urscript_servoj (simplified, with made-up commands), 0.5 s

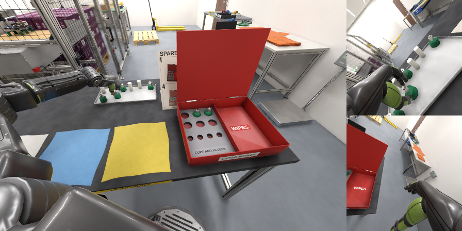R joints -12 132 41 79 119 -81 17, 454 -364 434, 0 0 -100, 100 0 0, 96, tips 15 -12 123, 21 106 124, 4 106 125, -13 107 122, -28 104 102. L joints 101 75 -113 82 60 -37 37, 562 557 52, 16 18 -97, -96 -22 -20, 34, tips 15 -23 125, 23 -72 125, 7 -71 125, -10 -40 66, -21 -39 59. Torso joints 365. Base. Head 20 46. Camera 97 28 485, 65 24 -72, 34 -94 0
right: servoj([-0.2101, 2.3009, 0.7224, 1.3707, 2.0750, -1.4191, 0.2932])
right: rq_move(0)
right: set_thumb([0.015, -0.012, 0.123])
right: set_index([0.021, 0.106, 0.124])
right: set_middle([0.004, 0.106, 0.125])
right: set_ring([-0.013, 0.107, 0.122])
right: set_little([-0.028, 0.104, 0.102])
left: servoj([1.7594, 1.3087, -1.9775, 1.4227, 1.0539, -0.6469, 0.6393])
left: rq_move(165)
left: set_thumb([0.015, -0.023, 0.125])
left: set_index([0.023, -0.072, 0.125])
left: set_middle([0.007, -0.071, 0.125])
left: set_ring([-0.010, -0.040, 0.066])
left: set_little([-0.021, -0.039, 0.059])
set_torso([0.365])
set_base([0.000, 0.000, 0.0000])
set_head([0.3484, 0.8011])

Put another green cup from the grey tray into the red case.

left: rq_move(217)
left: set_thumb([0.015, -0.032, 0.125])
left: set_index([0.023, -0.061, 0.125])
left: set_middle([0.007, -0.061, 0.125])
left: set_little([-0.022, -0.039, 0.058])
set_base([0.000, 0.000, 0.0001])
set_head([0.3459, 0.8008])
